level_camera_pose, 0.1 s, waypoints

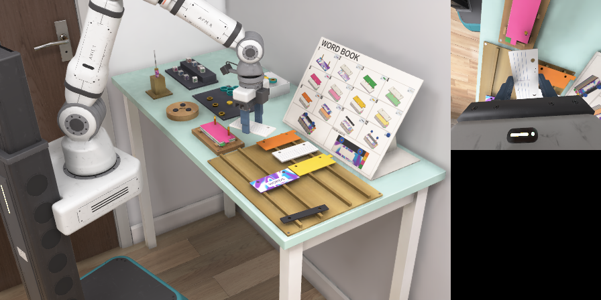R 45 720 1334, 1 100 0, 59 0 81, 53. Base. Camera 810, -2 51 86, 100 4 0
R511680583501600500559500581053 B500500500

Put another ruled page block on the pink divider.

R495680597500600500582500557050
